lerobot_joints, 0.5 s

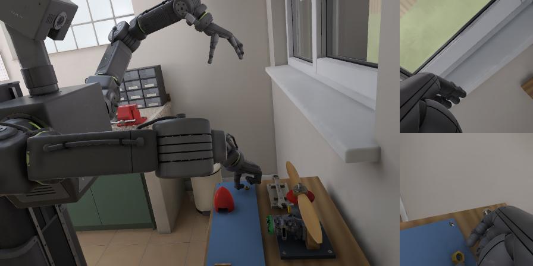R joints 88 3 -112 89 50 -49 81, 497 141 9, -5 9 -99, 88 48 0, 13, tips 14 22 91, 14 57 92, 6 36 62, -8 34 56, -18 33 50. L joints -9 127 33 104 111 -67 34, 480 306 387, 0 0 -100, -100 0 0, 81, tips 13 10 103, 18 -89 104, 3 -90 105, -11 -90 102, -24 -88 86. Torso joints 684. Base. Camera 450 -599 448, -9 94 -31, 99 5 -15
{"right_j1.pos": 88.4, "right_j2.pos": 3.3, "right_j3.pos": -111.9, "right_j4.pos": 89.1, "right_j5.pos": 50.0, "right_j6.pos": -48.7, "right_j7.pos": 80.9, "right_grip.pos": 16, "right_thumb_x.pos": 14.3, "right_thumb_y.pos": 21.5, "right_thumb_z.pos": 90.6, "right_index_x.pos": 14.2, "right_index_y.pos": 56.9, "right_index_z.pos": 91.8, "right_middle_x.pos": 5.5, "right_middle_y.pos": 36.4, "right_middle_z.pos": 62.3, "right_ring_x.pos": -8.4, "right_ring_y.pos": 33.6, "right_ring_z.pos": 55.5, "right_little_x.pos": -18.0, "right_little_y.pos": 33.1, "right_little_z.pos": 50.0, "left_j1.pos": -9.0, "left_j2.pos": 126.8, "left_j3.pos": 33.0, "left_j4.pos": 104.4, "left_j5.pos": 110.9, "left_j6.pos": -66.8, "left_j7.pos": 34.1, "left_grip.pos": 100, "left_thumb_x.pos": 12.6, "left_thumb_y.pos": 10.3, "left_thumb_z.pos": 103.3, "left_index_x.pos": 17.7, "left_index_y.pos": -89.0, "left_index_z.pos": 104.3, "left_middle_x.pos": 3.3, "left_middle_y.pos": -89.5, "left_middle_z.pos": 105.2, "left_ring_x.pos": -10.6, "left_ring_y.pos": -90.1, "left_ring_z.pos": 102.1, "left_little_x.pos": -23.6, "left_little_y.pos": -87.9, "left_little_z.pos": 85.7, "t1.pos": 684.2, "forward.pos": 0.0, "left.pos": 0.0, "turn_left.pos": 0.0}

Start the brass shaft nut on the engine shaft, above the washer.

{"right_j1.pos": 86.4, "right_j2.pos": 2.8, "right_j3.pos": -112.5, "right_j4.pos": 87.8, "right_j5.pos": 48.3, "right_j6.pos": -48.1, "right_j7.pos": 81.3, "right_grip.pos": 13, "right_thumb_x.pos": 14.2, "right_thumb_y.pos": 23.8, "right_thumb_z.pos": 90.1, "right_index_x.pos": 14.3, "right_index_y.pos": 55.1, "right_index_z.pos": 91.2, "right_middle_x.pos": 5.5, "right_middle_y.pos": 36.2, "right_middle_z.pos": 62.2, "right_ring_x.pos": -8.4, "right_ring_y.pos": 33.6, "right_ring_z.pos": 55.6, "right_little_x.pos": -18.1, "right_little_y.pos": 32.9, "right_little_z.pos": 49.9, "left_j1.pos": -9.2, "left_j2.pos": 126.7, "left_j3.pos": 33.0, "left_j4.pos": 104.4, "left_j5.pos": 110.8, "left_j6.pos": -66.7, "left_j7.pos": 34.1, "left_grip.pos": 100, "left_thumb_x.pos": 12.6, "left_thumb_y.pos": 10.3, "left_thumb_z.pos": 103.3, "left_index_x.pos": 17.7, "left_index_y.pos": -89.0, "left_index_z.pos": 104.3, "left_middle_x.pos": 3.3, "left_middle_y.pos": -89.5, "left_middle_z.pos": 105.2, "left_ring_x.pos": -10.6, "left_ring_y.pos": -90.1, "left_ring_z.pos": 102.1, "left_little_x.pos": -23.6, "left_little_y.pos": -87.9, "left_little_z.pos": 85.7, "t1.pos": 684.4, "forward.pos": 0.0, "left.pos": 0.0, "turn_left.pos": 0.0}
